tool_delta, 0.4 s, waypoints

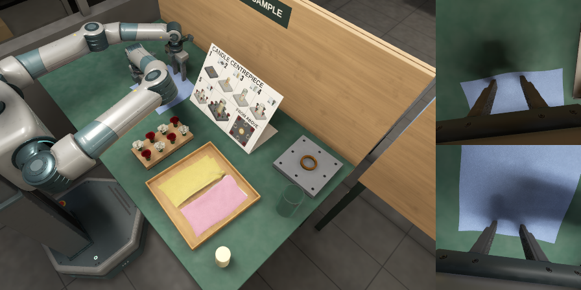R -338 1062 975, 0 100 0, 70 0 -72, 55. L -191 1064 1120, 0 100 -1, 70 0 -72, 56. Base. Camera 1078, 1 84 54, 100 -1 0

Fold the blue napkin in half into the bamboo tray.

R501500507 L500500504500500500499 B500500500
